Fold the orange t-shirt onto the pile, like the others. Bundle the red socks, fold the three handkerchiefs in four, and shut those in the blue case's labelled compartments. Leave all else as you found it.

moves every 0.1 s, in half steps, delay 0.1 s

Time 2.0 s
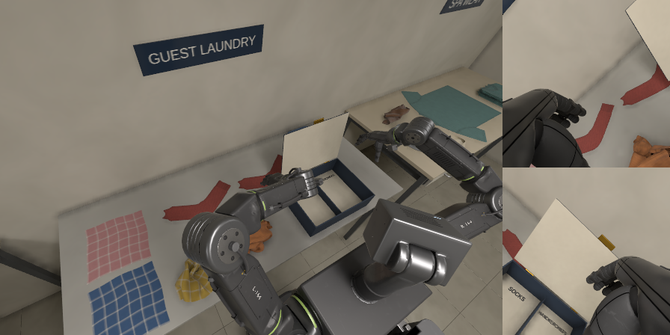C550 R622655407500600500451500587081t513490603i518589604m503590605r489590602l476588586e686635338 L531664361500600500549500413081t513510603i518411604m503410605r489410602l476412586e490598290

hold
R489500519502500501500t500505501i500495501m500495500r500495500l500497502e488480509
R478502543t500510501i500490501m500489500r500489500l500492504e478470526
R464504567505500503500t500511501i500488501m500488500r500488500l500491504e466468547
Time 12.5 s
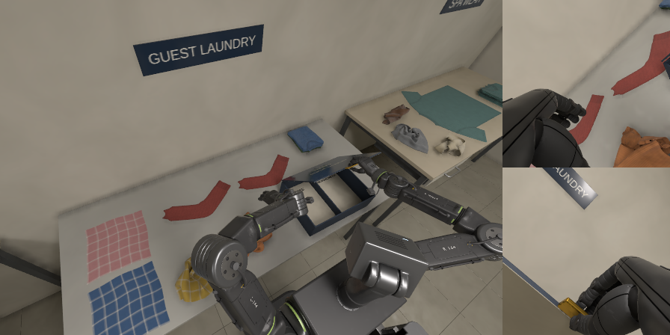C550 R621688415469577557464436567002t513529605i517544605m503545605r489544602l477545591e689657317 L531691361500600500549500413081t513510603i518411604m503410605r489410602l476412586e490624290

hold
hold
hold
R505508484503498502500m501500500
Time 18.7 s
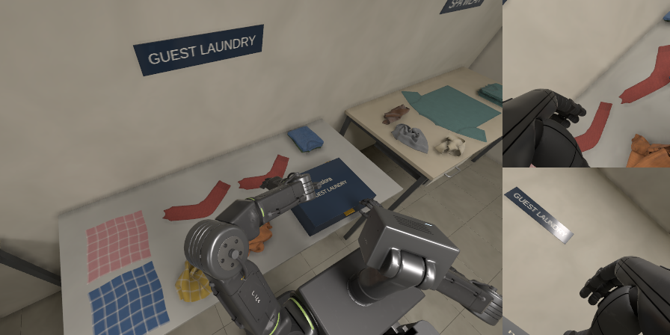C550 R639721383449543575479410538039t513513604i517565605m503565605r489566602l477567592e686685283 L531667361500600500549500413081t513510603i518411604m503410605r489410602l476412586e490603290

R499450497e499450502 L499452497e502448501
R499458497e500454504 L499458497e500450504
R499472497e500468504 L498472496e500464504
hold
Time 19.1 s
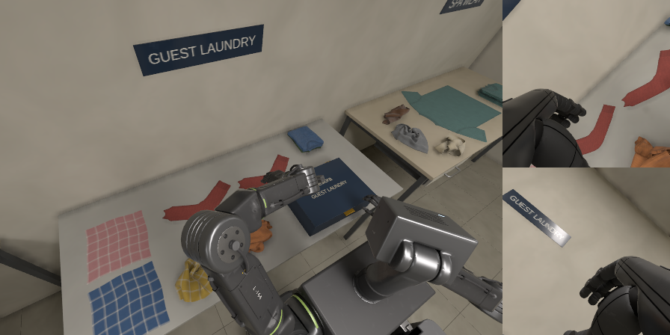C550 R639714383449543575479410538039t513513604i517565605m503565605r489566602l477567592e686679283 L531660361500600500549500413081t513510603i518411604m503410605r489410602l476412586e490596290

hold
hold
L499498497
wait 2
R498498499
R499498506498498496500
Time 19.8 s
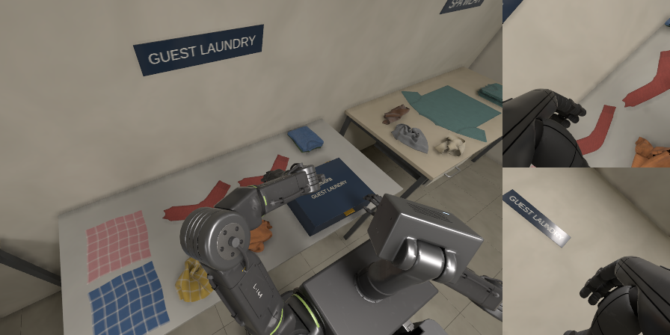C550 R639714383449543575479410538039t513513604i517565605m503565605r489566602l477567592e686677284 L531659361500600500549500413081t513510603i518411604m503410605r489410602l476412586e490594290

R500496521492494486500
R499494538485490475500
R493492556477486464500
R479492571472484456500
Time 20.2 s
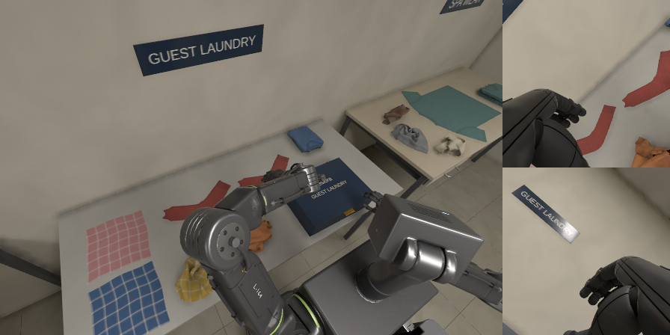C550 R639714388451552570469415542039t513513604i517565605m503565605r489566602l477567592e688674288 L531659361500600500549500413081t513510603i518411604m503410605r489410602l476412586e490593290

R459492583467482449500
R432494585465480445500
R401500579466478443500
R369508563468478444500
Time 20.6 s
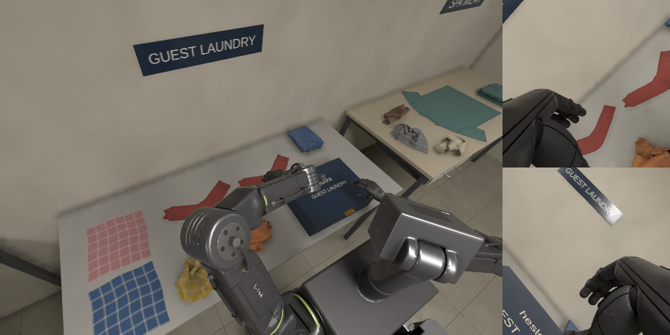C550 R632714402463578551441438552040t513513604i517565605m503565605r489566602l477567592e694661308 L532659361500600500549500413081t513510603i518411604m503410605r489410602l476412586e490593290

R341516542467478449500
R322522512469478454500
R313524479469480461500
R317522452470484469500e408546650 Le503500502
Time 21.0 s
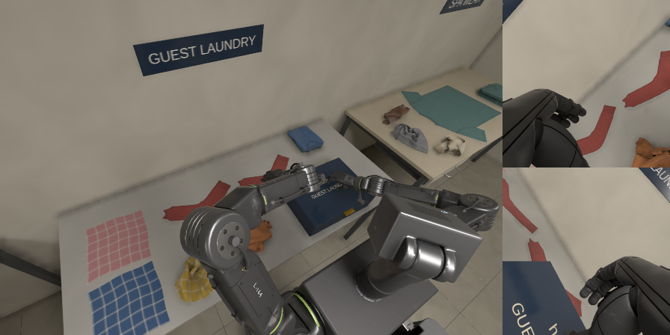C550 R605718409484594529420470552040t513513604i517565605m503565605r489566602l477567592e689654341 L531660361500600500550500413081t513510603i518411604m503410605r489410602l476412586e490593290

R332518430470488476500e403560627
R353514419473490482500e403578599
R377506417477492489500e412580572
R406502423479496492500e425572549
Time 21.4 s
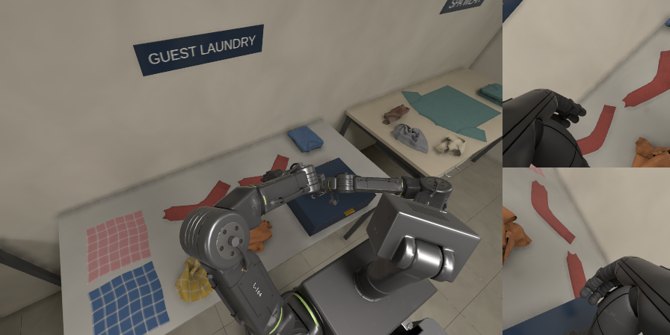C550 R577722398496599511413491549040t513513604i517565605m503565605r489566602l477567592e673664365 L531660361500600500550500413081t513510603i518411604m503410605r489410602l476412586e490593290

R431498435482498494500e440560532
R454498452487498495500e456546521
R473496471492500498500e473530510
hold
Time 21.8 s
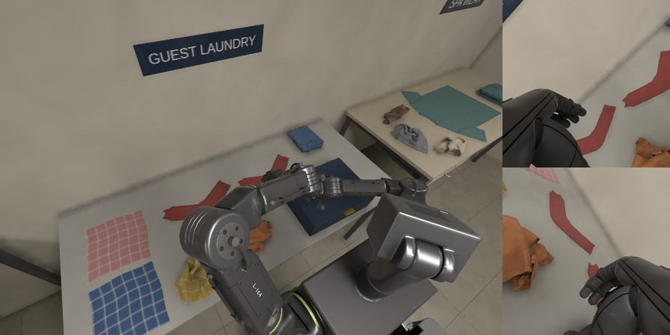C550 R564722386500600500412500548040t513513604i517565605m503565605r489566602l477567592e660676372 L531659361500600500549500413081t513510603i518411604m503410605r489410602l476412586e490593290

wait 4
R499500497
R498500499
hold
hold
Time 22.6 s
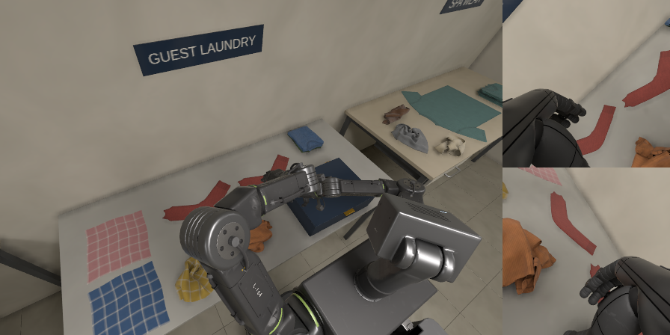C550 R564722386500600500412500548040t513513604i517565605m503565605r489566602l477567592e660677372 L531659361500600500549500413081t513510603i518411604m503410605r489410602l476412586e490593290

hold
R491502495500502500500t500504500i500496500m500496500r500496500l500496500 L475508495502508501500
R482506492500506500500t500511499i500494500m500497500 L451518493504516500500
R470510487500512500500t500502500i500498500m500499500r500498500l500498500 L424528491506526501500
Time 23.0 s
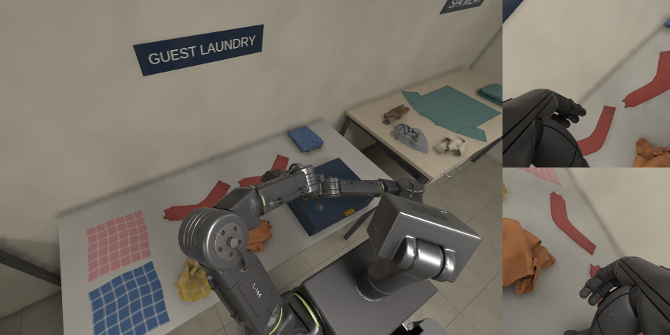C550 R564722386500600500413500549036t513515604i517563605m503564605r489564602l477566592e660677372 L530660361500600500547500412081t513510603i518411604m503410605r489410602l476412586e489594289

R461512487501518498500t500508499i500496499m500498500r500499500l500499500 L409534489507534500500
R458514485501520498500t500497500i500501500m500499500 L399538487509540501500e403562439
R456514484500520500500 L396542488509542501500
R458516485502520501500 L393542489510542503500
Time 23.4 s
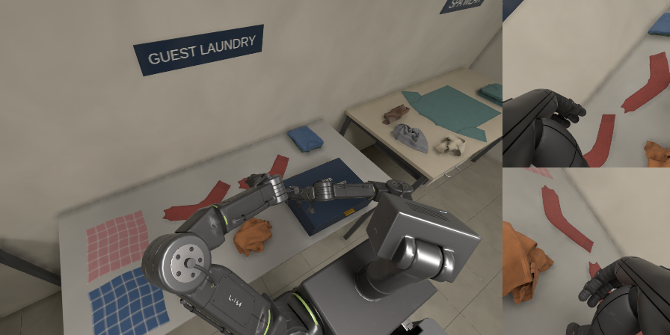C550 R557725385500600500418501557028t513520604i517560605m503562605r489562602l477564592e653682374 L514666360500600505528505404081t513510603i518411604m503410605r489410602l476412586e474602281

R458516485502520501500 L393544489510542503500
R458516485500520500500e442526513 L393544489510542503500e426604425
R456518484500518500500e440514516 L394544487511542502500e438606427
R456520484500518500500e441504519 L401546484511542502500e450608431
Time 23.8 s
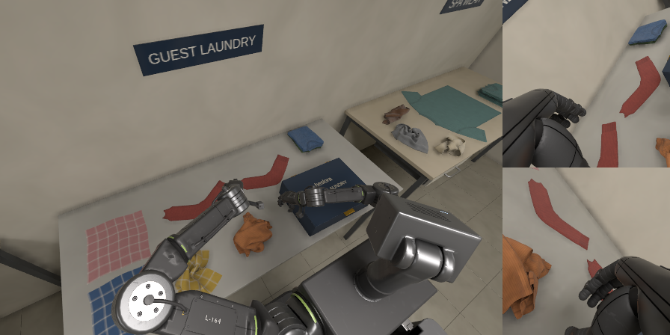C550 R549728382500600500426500567032t513517604i517562605m503562605r489562602l477564592e644688376 L495674359501599510502510401081t513510603i518411604m503410605r489410602l476412586e459617268

R458522485502518501500e440502516 L408548479509540501500e464596438
R460526486502518501500e439502513 L421550473510540499500
R461530487500518500500e440502512 L430550469514540496500
R461534487500518500500e439502509 L437550466515542495500
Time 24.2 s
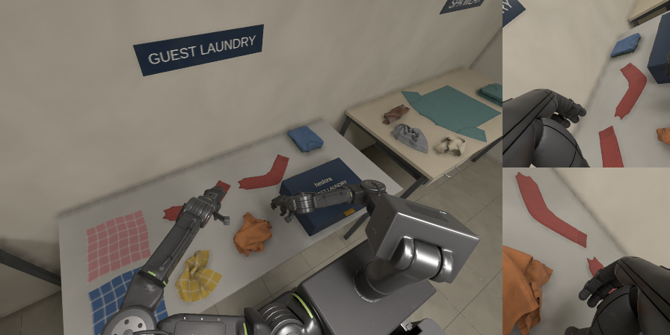C550 R541733380500600500435500576032t513517604i517562605m503562605r489562602l477564592e631689379 L478684355506598516474517405081t513510603i518411604m503410605r489410602l476412586e451638254

R461536487500516500500e438500508 L440552463515542495500
R460538486500516500500e438504503 L443552462514540496500
R460538489500516500500e436500502 L445552463514540496500
R463538488502516501500e436496502 L448550465515542495500
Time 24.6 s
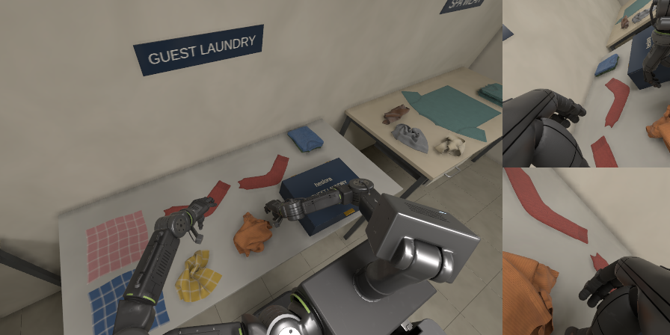C550 R533740378501600500443501582032t513517604i517562605m503562605r489562602l477564592e620690380 L467693349515596522453526416081t513510603i518411604m503410605r489410602l476412586e450648248

R467540490502516501500e439492502 L454546468515540495500
R473542491500514500500e449494500 L462536473512532495500
R481544493e457494498 L473526479508522498500
R491546495500504500500e472502496 L485516487
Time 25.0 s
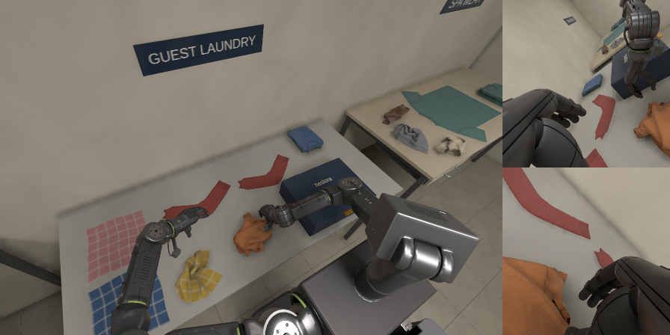C550 R527748376501600500450500587032t513517604i517562605m503562605r489562602l477564592e610688381 L459701345523594525438534429081t513510603i518411604m503410605r489410602l476412586e450653248

R498548496e483512493 L495508493500506500500
R501548498e490520490 L499502497
R501546498e494522487
R503542499e495520488
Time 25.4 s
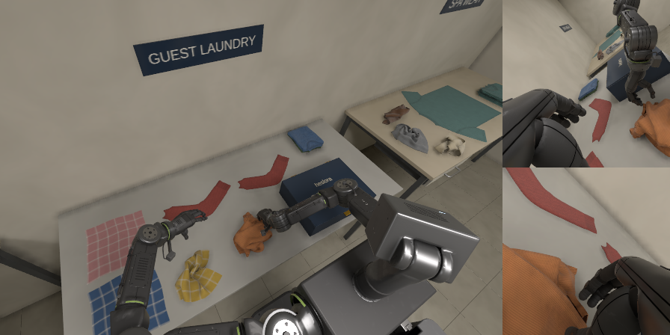C550 R527755376501600500451500587032t513517604i517562605m503562605r489562602l477564592e608690380 L458702344524594525436534431081t513510603i518411604m503410605r489410602l476412586e450653249

R503536499e497516489
R503522499
hold
hold
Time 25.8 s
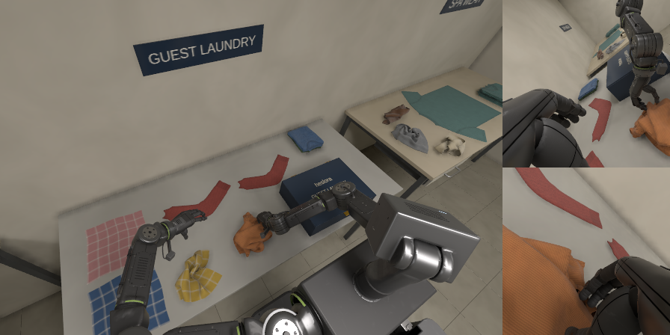C550 R527761376501600500450500587032t513517604i517562605m503562605r489562602l477564592e607693378 L458702344524594525436534431081t513510603i518411604m503410605r489410602l476412586e450653249

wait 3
R504498500 L505498499
L506496497
hold
hold
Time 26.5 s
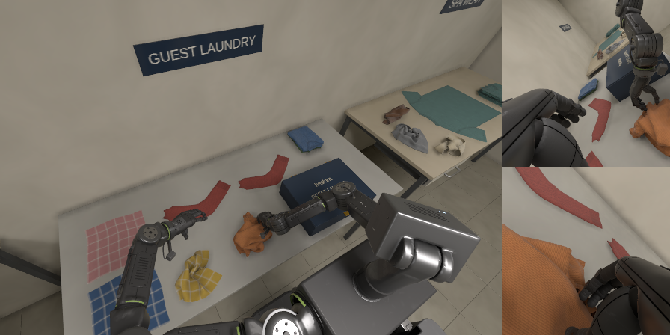C550 R527761376501600500450500587032t513517604i517562605m503562605r489562602l477564592e608693378 L458702344524594525436534431081t513510603i518411604m503410605r489410602l476412586e450653249

hold
R502504501t500502500i500497500m500498500r500497500l500497500
R502510501t500504500i500495500m500496500r500495500l500495500
R503516499m500496500r500495500l500495500
R503514499t500503500i500495500m500496500r500495500l500495500 L504498500
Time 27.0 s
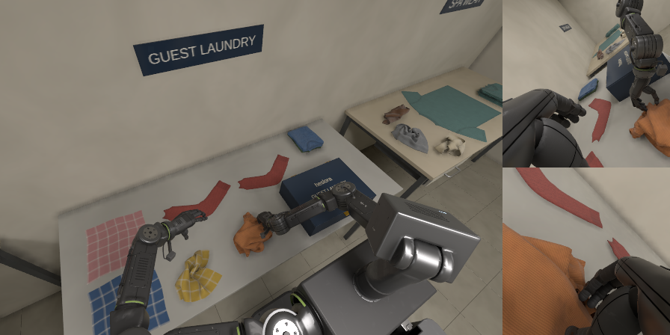C550 R527762376501600500450500587029t513519604i517559605m503560605r489560602l477561592e608693378 L458702344524594525436534431081t513510603i518411604m503410605r489410602l476412586e450653248

R503510499t500503500i500495500m500496500r500495500l500495500
Ri500495500m500496500r500495500l500495500
Rt500503501i500495500m500496501r500494500l500495500
Rt500503501i500495500m500496501r500494500l501494500
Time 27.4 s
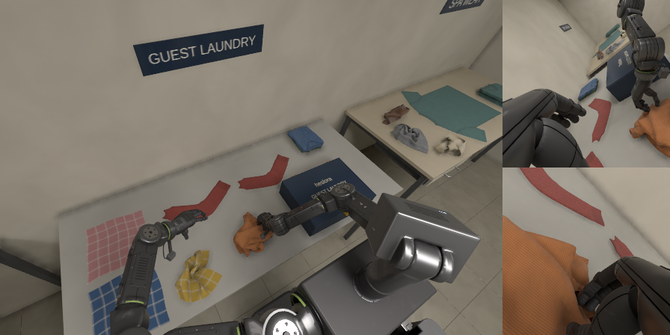C550 R527764376501600500450500587019t513523604i517553605m503554605r489553602l476554592e607694377 L459702344524594525436534431081t513510603i518411604m503410605r489410602l476412586e450653249

Rt500504500i500494500m500495500r500494500l501494500
Rt500506500i500494500m500494500r500494500l500494500
Rt499506500i500494500m500494500r500494500l500495500
Ri500494500m500494500r500494500l500495500
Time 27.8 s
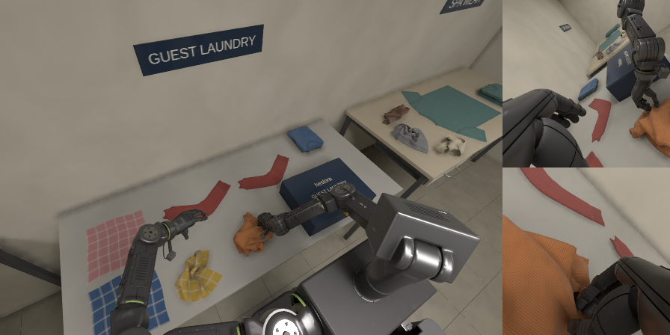C550 R527764376501600500450500587008t513527605i517546606m503549606r489546603l477547592e607695377 L459702344524594525436534431081t513510603i518411604m503410605r489410602l476412586e450653249

Rt500506500i500494499m500494500r500494500l500494500
Rt500506499i500494498m500494499r500495499l500494500
Rt500507499m500494499
Rt500508499
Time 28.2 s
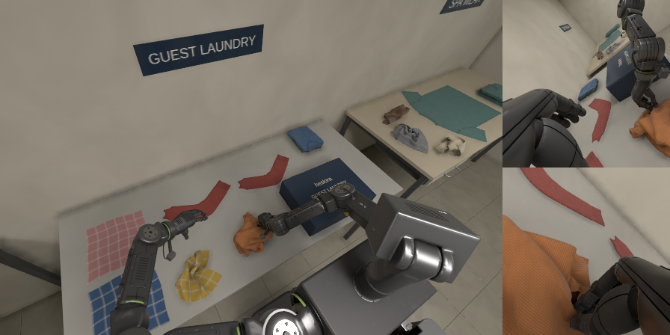C550 R527764376501600500450500587000t512531605i518542606m503543606r489540603l476542592e607695377 L459702344524594525436534431081t513510603i518411604m503410605r489410602l476412586e450653249

Rt501512496i499494498m501497498
Rt504529486i498484493m501492496
Rt507543471i497475486m502487492
Rt508545467i497473483m502486491
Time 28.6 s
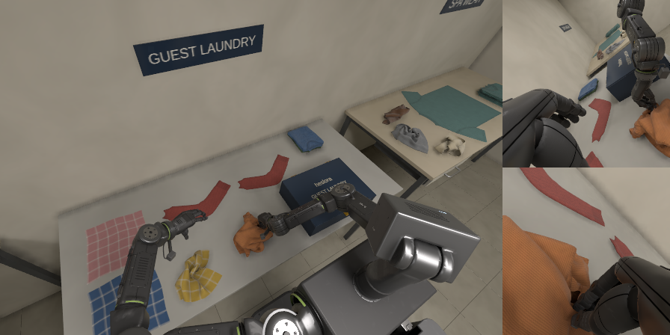C550 R527764376501600500450500587000t512533605i518542605m502541605r489538602l477539592e607694377 L459702344524594525436534431081t513510603i518411604m503410605r489410602l476412586e450653249

Rm503487492
Ri496473484
hold
R503494499
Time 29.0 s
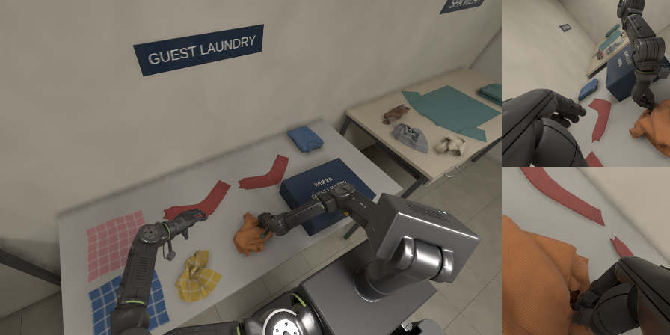C550 R527764376501600500450500587000t512535604i518542605m503540605r489538602l477539592e607694377 L459702344524594525436534431081t513510603i518411604m503410605r489410602l476412586e450653249

R503484499
R502470501
R501460503
R500450504
